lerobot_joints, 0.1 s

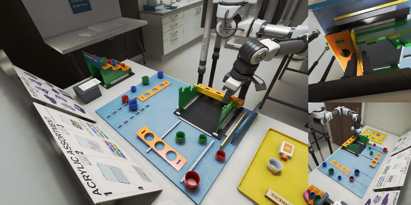R joints -92 87 85 128 -99 -91 61, 570 142 101, -2 -17 -98, 99 -12 0, 15. Torso joints 672. Base. Camera 1145 234 554, -56 -51 -66, -61 79 -9
{"j1.pos": -92.0, "j2.pos": 86.6, "j3.pos": 85.1, "j4.pos": 127.8, "j5.pos": -99.0, "j6.pos": -90.9, "j7.pos": 61.0, "grip.pos": 14, "t1.pos": 671.9, "forward.pos": 0.0, "left.pos": 0.0, "turn_left.pos": 0.0}

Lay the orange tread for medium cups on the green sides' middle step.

{"j1.pos": -92.0, "j2.pos": 86.8, "j3.pos": 84.6, "j4.pos": 127.7, "j5.pos": -99.5, "j6.pos": -91.2, "j7.pos": 60.9, "grip.pos": 14, "t1.pos": 672.0, "forward.pos": -0.1, "left.pos": 0.0, "turn_left.pos": 0.0}
